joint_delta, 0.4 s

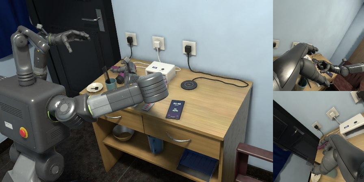R joints -50 123 45 120 121 19 62, 534 -88 202, 8 98 -15, 99 -9 -5, 47, tips 15 5 123, 15 89 124, 6 44 74, -10 40 66, -21 39 59. L joints 60 23 -3 122 -98 77 -122, 453 72 346, -15 -93 -34, -92 26 -30, 96, tips 15 12 123, 21 -106 124, 4 -106 125, -13 -107 122, -28 -104 102. Torso joints 156. Camera -454 -960 915, 65 51 -56, 54 -83 -12

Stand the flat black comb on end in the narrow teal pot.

R505481510500482477516501t500500500i500500500m500500500r500501499l500500500
